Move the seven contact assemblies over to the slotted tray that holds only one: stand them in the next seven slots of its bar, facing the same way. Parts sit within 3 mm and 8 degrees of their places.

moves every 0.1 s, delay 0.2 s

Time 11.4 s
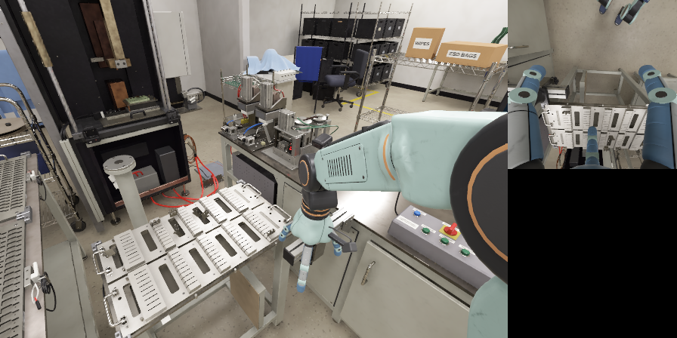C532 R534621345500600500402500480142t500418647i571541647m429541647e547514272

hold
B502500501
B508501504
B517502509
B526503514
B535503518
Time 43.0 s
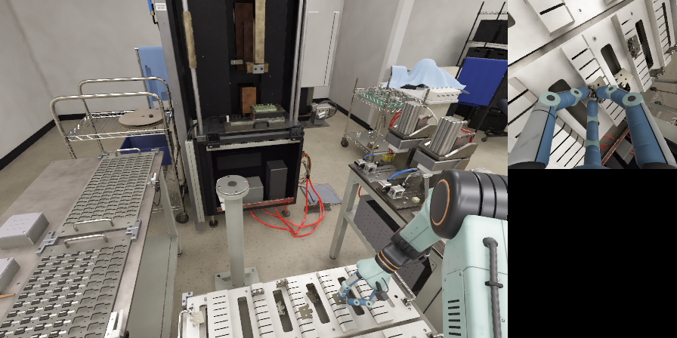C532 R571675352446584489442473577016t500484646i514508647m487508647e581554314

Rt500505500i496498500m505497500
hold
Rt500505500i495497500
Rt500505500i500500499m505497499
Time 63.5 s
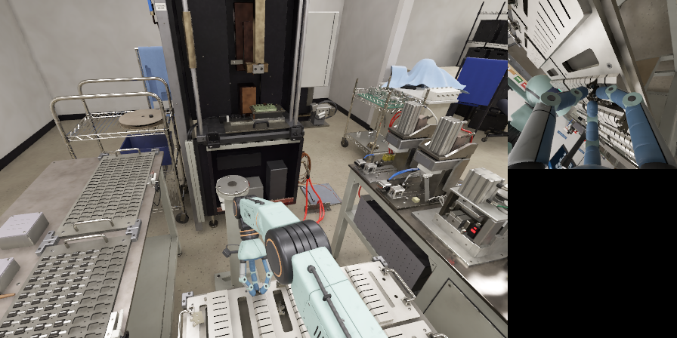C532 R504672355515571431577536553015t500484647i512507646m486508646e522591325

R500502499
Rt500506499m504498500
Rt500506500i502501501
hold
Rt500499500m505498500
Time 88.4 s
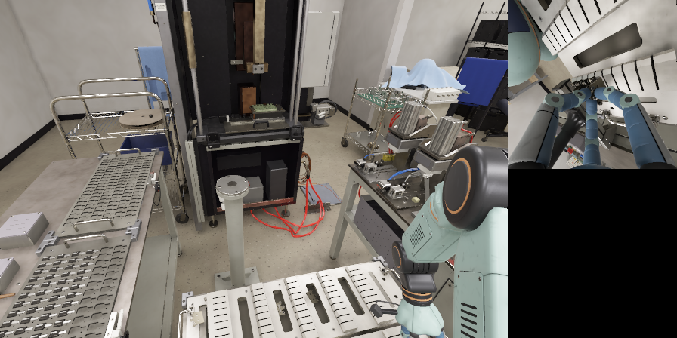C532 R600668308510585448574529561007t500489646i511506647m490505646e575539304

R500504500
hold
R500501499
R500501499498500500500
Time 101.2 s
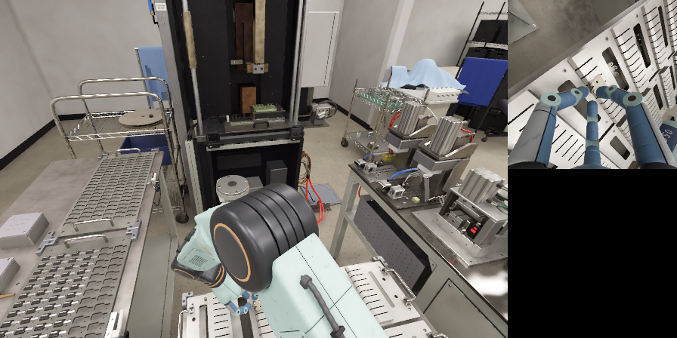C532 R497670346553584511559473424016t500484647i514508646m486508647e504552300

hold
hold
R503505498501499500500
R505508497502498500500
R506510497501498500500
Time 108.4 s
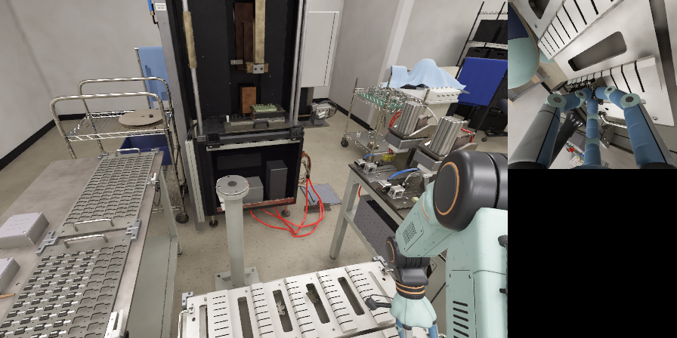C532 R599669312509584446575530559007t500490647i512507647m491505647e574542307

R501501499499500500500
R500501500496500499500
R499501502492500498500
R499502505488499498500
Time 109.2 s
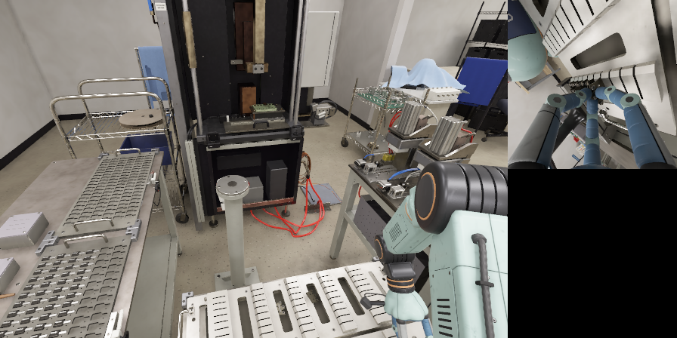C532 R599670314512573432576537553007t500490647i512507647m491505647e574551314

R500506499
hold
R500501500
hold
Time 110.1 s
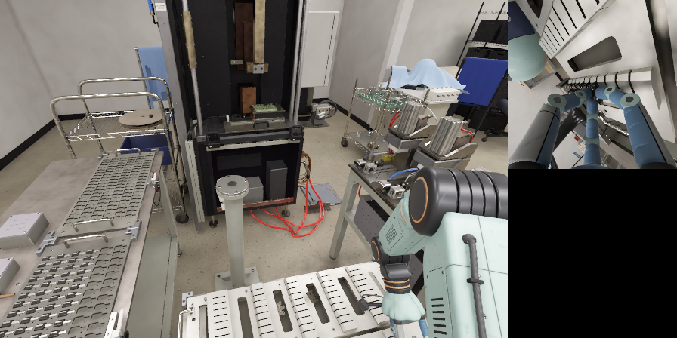C532 R599672314513573432576537553008t500490647i512507647m491505646e574553315

Rt500495500i504502500m496502500
hold
hold
Ri504502501m499501500
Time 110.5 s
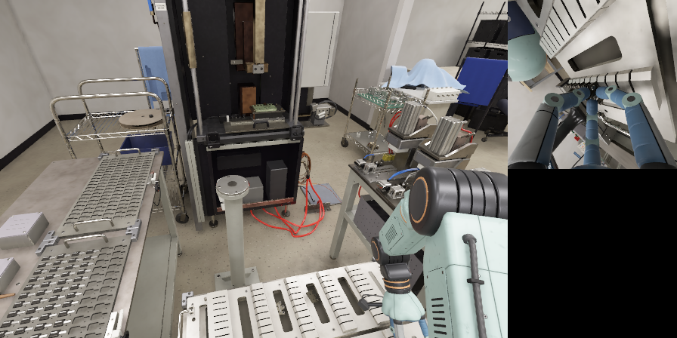C532 R599672314513573432576537553014t500485647i513508647m488507646e574553315

Ri504503501
R500497503i505503501
R499492506
R498486508t500499500i501501500
R497480510500499502500t500495499i501500499m496502500
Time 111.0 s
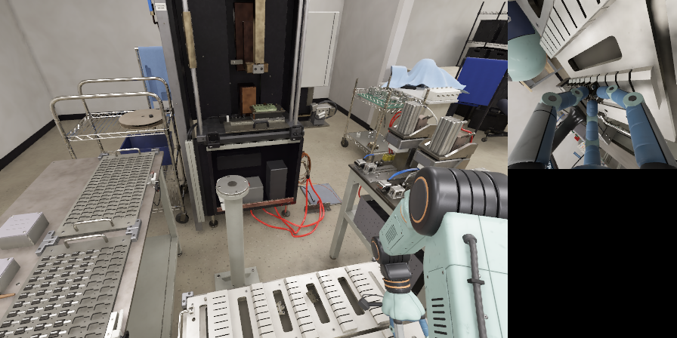C532 R599671315513573432576537553018t500484647i517510647m487508646e574552315

R491478513501495511500t500483499i510506499m486508500
R483480515503489521500m486508500
R475486518505482530500
R470492520507478535500
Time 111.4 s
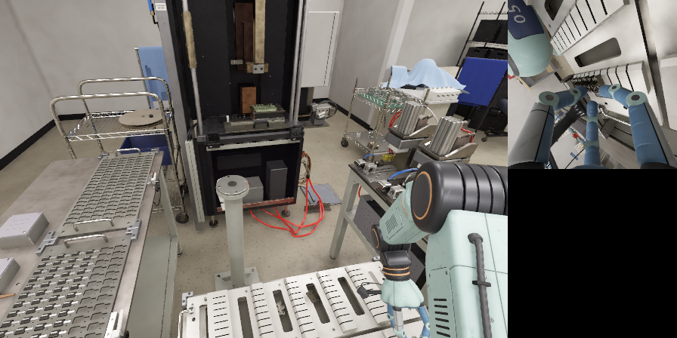C532 R595663320508575434568544558032t500475647i521512646m480511646e572547311

R468496521511476537500
R468499521513476537500
R468500520516475534500
R467501521519475532500
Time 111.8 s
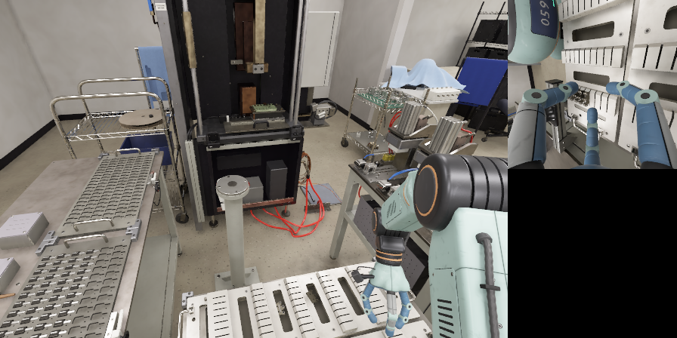C532 R580659329485582445509557582049t500467646i528516646m473516646e570544310

R466502521521474531500
R466504521523473529500
R466506521526473527500
R466507521528474524500
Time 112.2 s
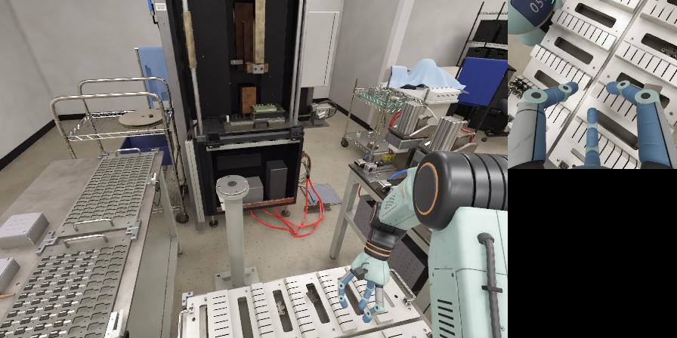C532 R565660339466585460454522586049t500467646i528516646m472516646e569543309

R468508520528476520500
R469509518528477517500
R474512515524481513500
R480514512520485509500
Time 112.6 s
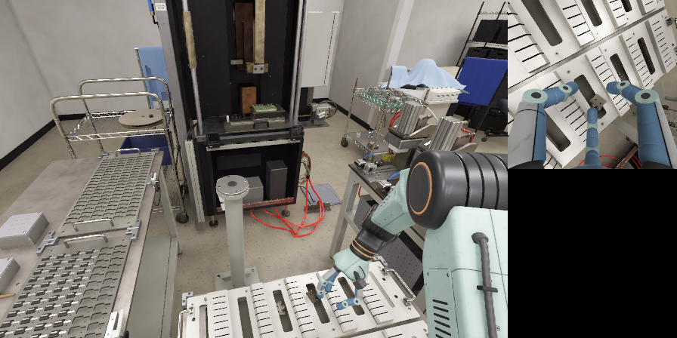C532 R550663348451584479426471560049t500467646i528516646m472516646e566543310

R488515508513491505500
R495515503
R499510500
R500504500501500500500
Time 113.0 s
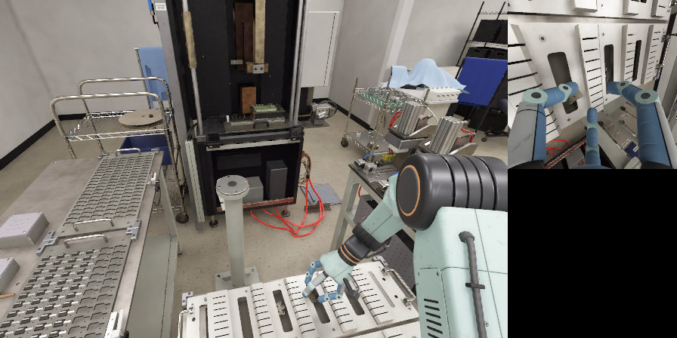C532 R544669352446583487421455542049t500467646i528516646m472516646e565547313

hold
hold
R499505500
R498511501499500500500
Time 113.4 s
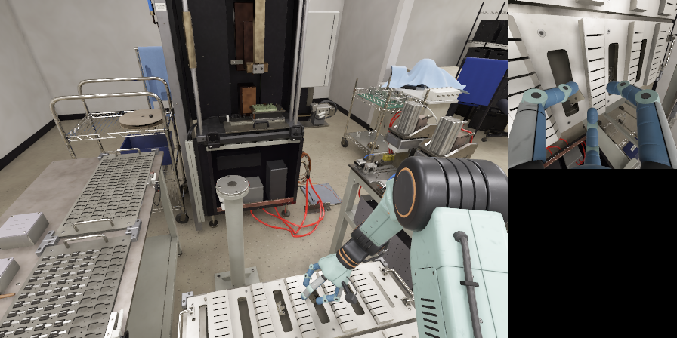C532 R544670352446583488421454541049t500467646i528516646m472516646e565547313

R499514501
R500514500
R500511499
R500507500t500504500i496497500m504498500
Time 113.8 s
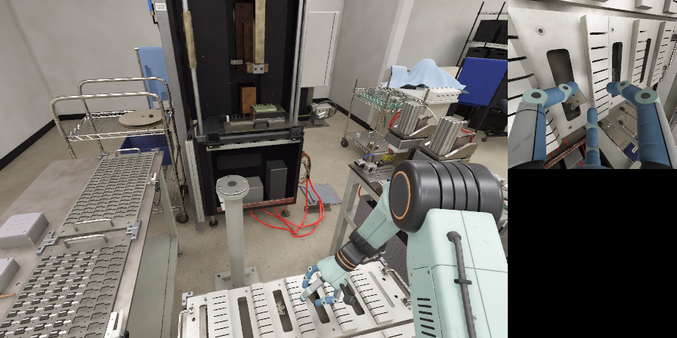C532 R543676352446583487421455541049t500467646i528516646m472516646e566551316

R500503501
R501502501t500504500
Rt500504500i496498500m503497500
Rt500499500i496498500m503497500
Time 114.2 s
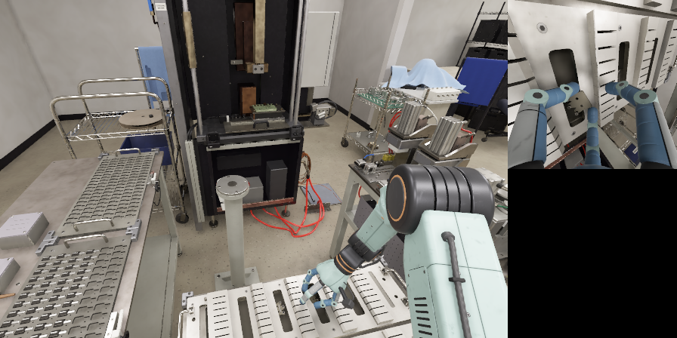C532 R543678353446583487421455541042t500471646i524514646m476516646e566553317

R500498499t500503499i496498499m503496499
R500496499500501499500t500504498i496498498m504496498
R499492500500502497500t500505499m502498499
R498489500500503496500i499499499
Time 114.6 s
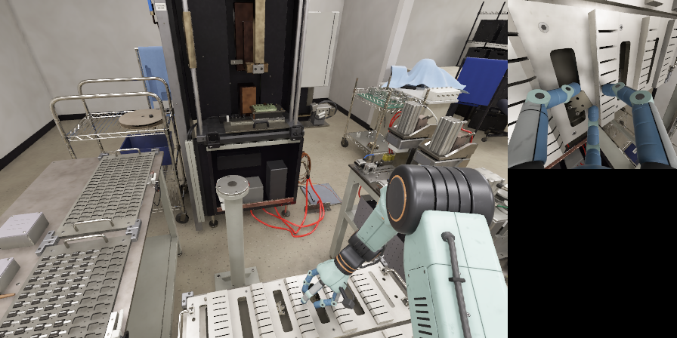C532 R543677352446583487421455542037t500471646i521512646m478514646e566552316

R497488500499504494500m501497499
R497487501499505491500m502497499
R495488499499507489500
R493489499499508487500
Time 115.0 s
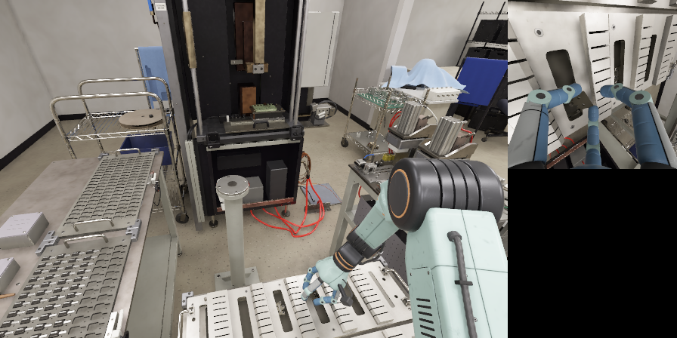C532 R543673352452587490420461546034t500473646i519511645m478515646e562545312

R491491497498509487500
R490493497499509487500
R489495497499508488500
R488497496499507489500
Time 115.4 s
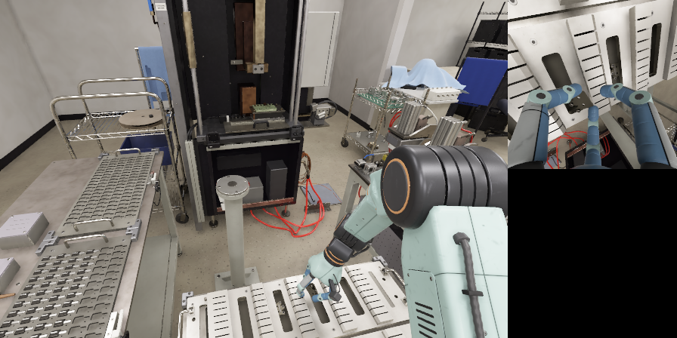C532 R540668351470595494421479558034t500473646i519511645m478515646e554538306

R489500496499506490500
R489501496499505491500
R490502496499504493500
R491503496500504495500
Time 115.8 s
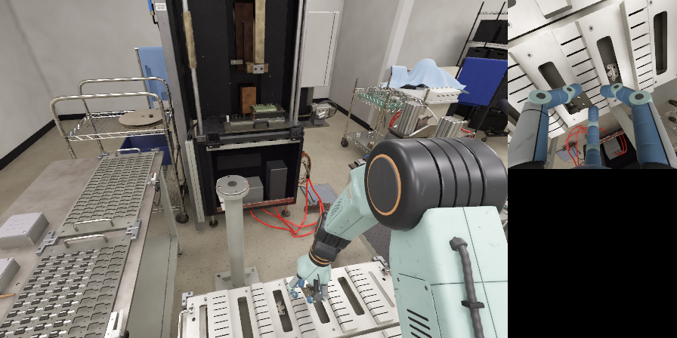C532 R536668350483598495425490565034t500473646i519511645m478515646e548536304

R493504497500503497500
R495504499500501498500
R498503500
hold
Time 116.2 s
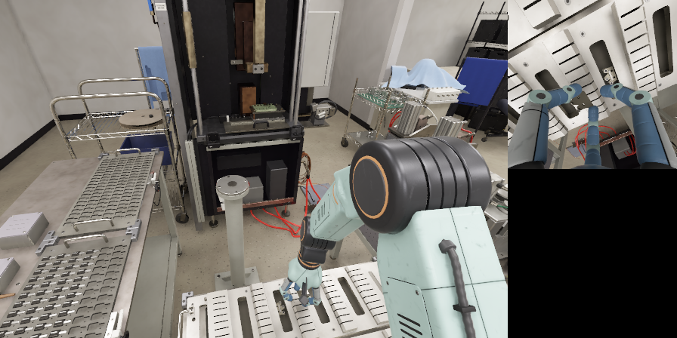C532 R532670348490599495427496569034t500473646i519511645m478515646e544536304

hold
R500501499501500498500
R499502499502501495500
R498504499503501491500
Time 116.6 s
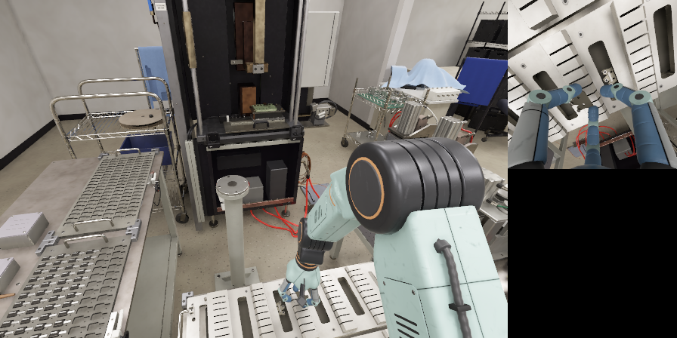C532 R532670348490599496427496569034t500473646i519511645m478515646e544536304

R498506498504501488500
R498506498505501487500
R498506498505501487500
R498505499504501488500
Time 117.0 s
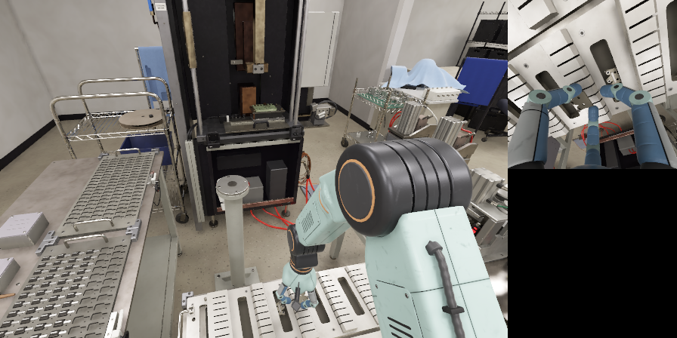C532 R532672348507600502429504570034t500473646i519511645m478515646e539536303

R498505499503500491500
R499505500502500495500
R500504500501500497500t500502499
R500502500t500501500m501499500
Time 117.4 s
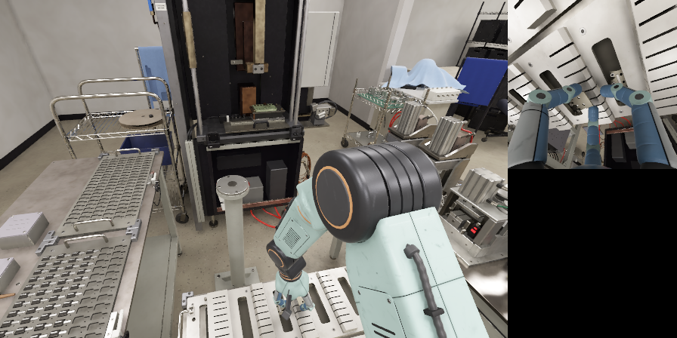C532 R532674348519598506430509570034t500473646i519511645m478515646e533538304

Rt500499500i501501500m499501500
Rt500497500i503502500m497502500
R500501500t500496500i504502500m496502500
hold
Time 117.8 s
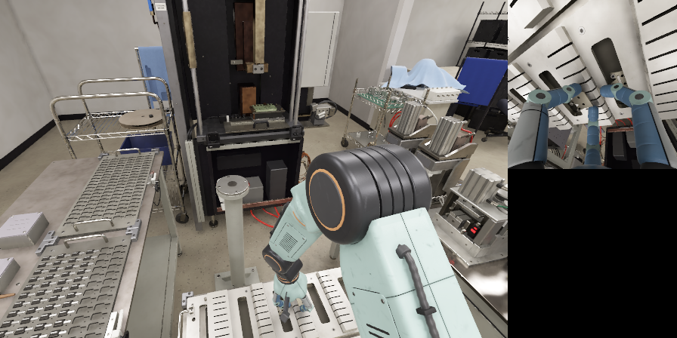C532 R532675348521597507430510571036t500472647i520511645m478515646e533539304

hold
hold
R500499500
R500495500
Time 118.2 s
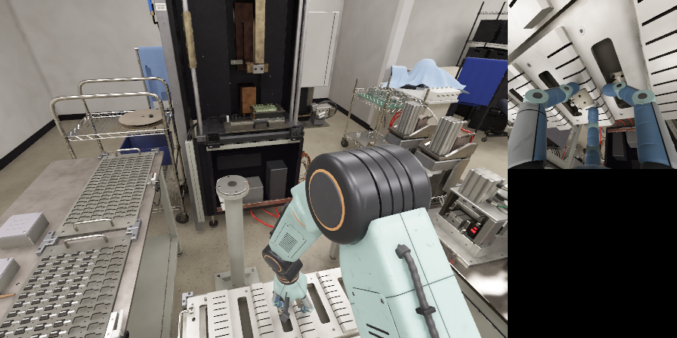C532 R532675348521597507430510571043t500469646i523513645m475517646e533539304

R501490500t500506500i498499502m503496501
R503487501497502501500t500512500i493496502m508493501
R506488502492503502500m509493500
R509492504487504505500t500508500
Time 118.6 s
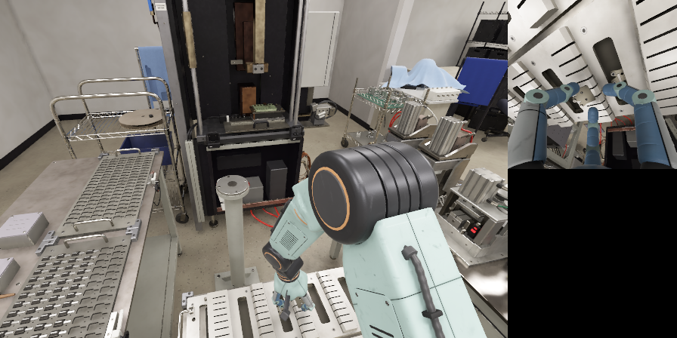C532 R532671348521598505431511571037t500474647i522512646m476514647e534537302

R512495504484504509500t500504499i495497498m506497498
R514498504484505514500t500504500i497498500m504498500
R516499504485505520500t500502499i496498498m503498499
R517500504490504525500t500502501i499500501m501499501
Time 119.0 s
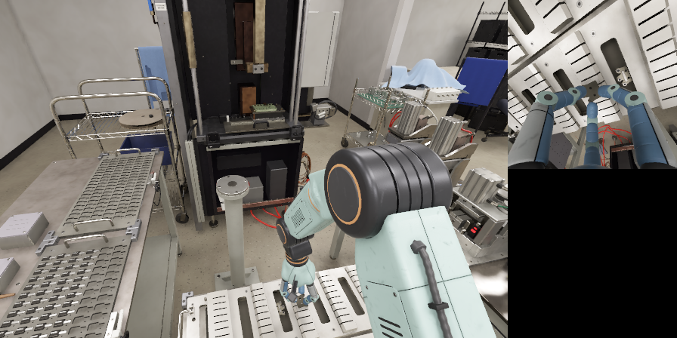C532 R537669349504598480433517572019t500483646i515508646m485509646e541540307

R516500503496504527500t500502499i497499499m503498499
R514501502501504526500t500499501i501501501m499501501
R512502501505503523500t500500501m500500501
R510503501507503519500t500499501i501500501m499501501
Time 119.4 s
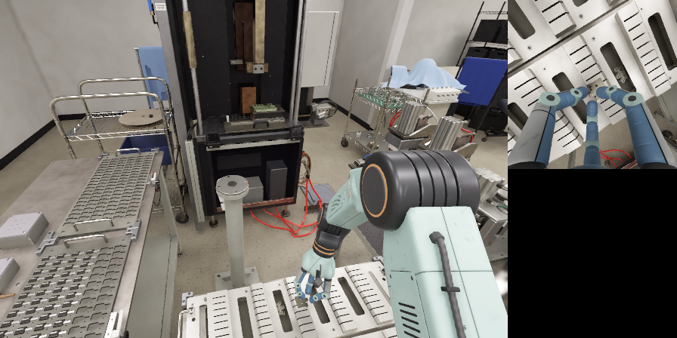C532 R542669350470592475434499575015t500484646i513508646m487507646e556544312

R508503501508503515500
R506503500507502510500
R504504499505502507500
R502503500
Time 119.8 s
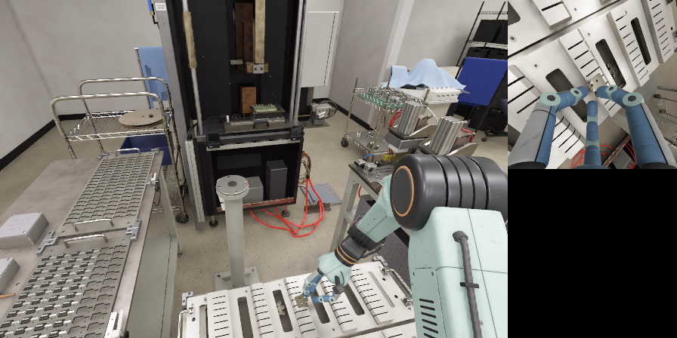C532 R545670351448585486440476576017t500483647i514508647m486508647e565546312

R501501500
hold
hold
hold
R497504499501499500500
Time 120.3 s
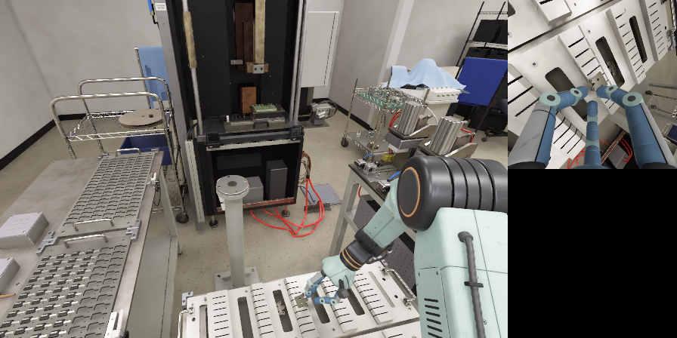C532 R545670351446583488441473576017t500483647i514508647m486508647e566547312

R493507499
R492509499500499500500
R493509499
R495508499
R497505499
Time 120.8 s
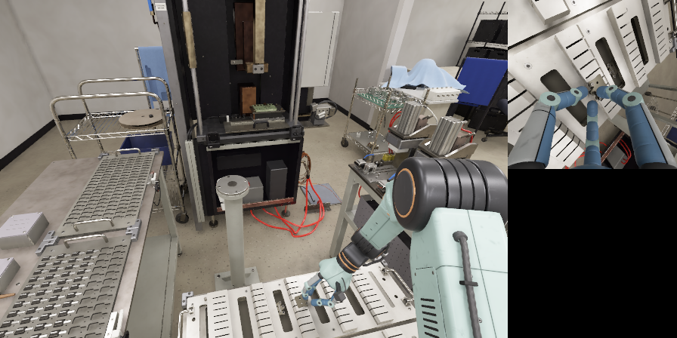C532 R543674350446583488440472575017t500483647i514508647m486508647e565549314

hold
hold
R500500500t500506500i495497500m505497500
hold
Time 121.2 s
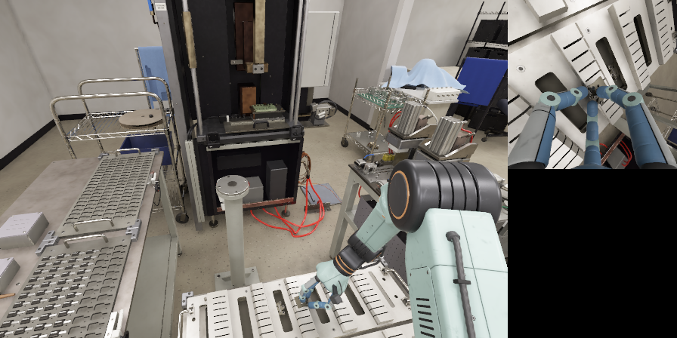C532 R542675350446583488440472575017t500483647i514508647m486508647e565549315

Rt500506500i495497500
Rt500506499i499500499m507497499
Rt500506499m506497499
R499501500t500503499i496498498m503499499
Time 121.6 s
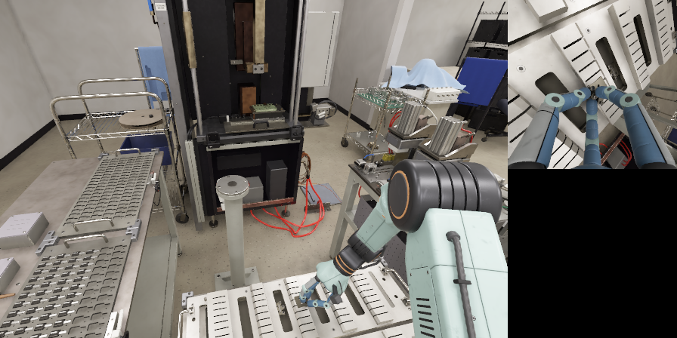C532 R542675350446583488440472575010t500489647i513507648m489506648e565549315

Rt500504498i491495496m506497496
Rt500506496i488493494m509496494
Rm509496495
R499499500i489494495
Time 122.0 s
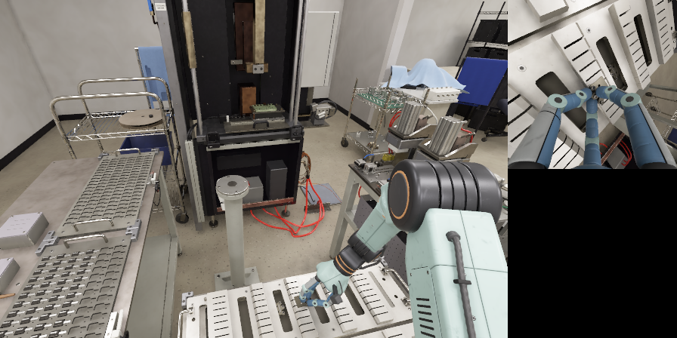C532 R542675350446583488440472575008t500490647i513507648m490505647e565549315

R499496500
R499492500
R499490499t500505498i491495496m508498497
R500490500t500504498i492495496m506498497
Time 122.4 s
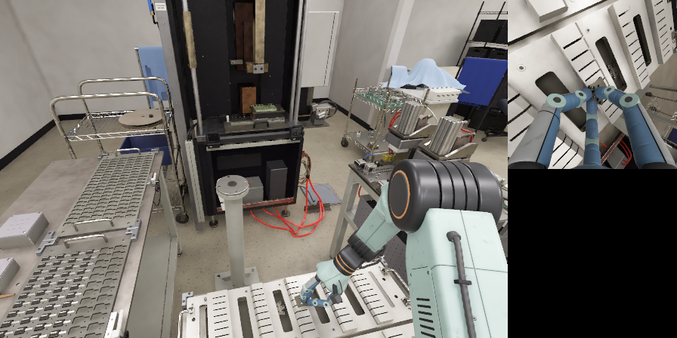C532 R542673350446583488440472575007t500491646i512507648m490505647e564548314

R500491500
R500495500
hold
hold
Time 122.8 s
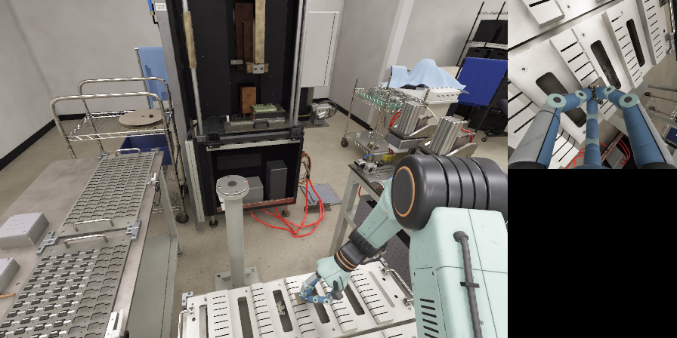C532 R542670350446583488440472575007t500490647i512506648m490505647e564545312

R505494498497502498500
R511488495493505496500
R519486489487510493500
R526487485482515489500
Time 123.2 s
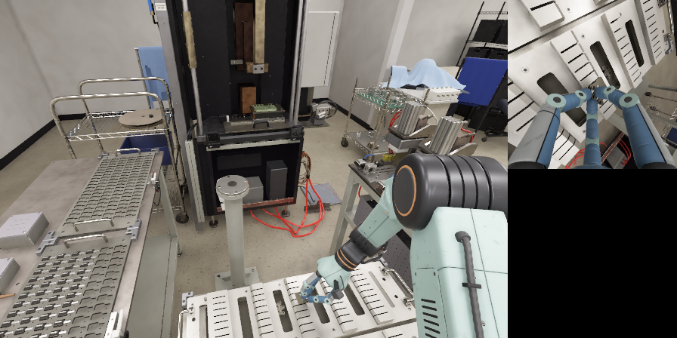C532 R543668349447584486441476577007t500490647i512506648m490505647e564544310

R534488481478520484500
R538489478477523480500t500505498i491495495m507497496
R540490477477525477500i490495495m508497496
R541492477479526475500
